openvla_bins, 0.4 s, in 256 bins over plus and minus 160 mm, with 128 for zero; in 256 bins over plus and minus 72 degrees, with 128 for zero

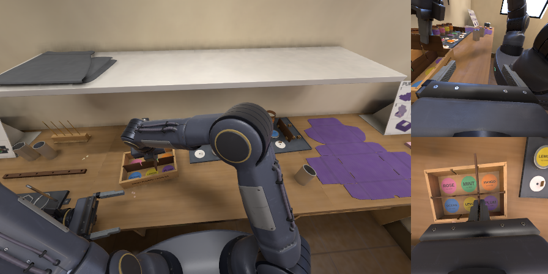R -218 81 636, -9 41 91, 97 -18 18, 3. L -292 245 498, 96 -9 27, 25 70 -67, 110. Base. Head -8 46. Camera 635, 0 -69 -73

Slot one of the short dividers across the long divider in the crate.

128 145 147 128 129 128 0 128 128 128 128 128 128 255 128 128 128 128 128
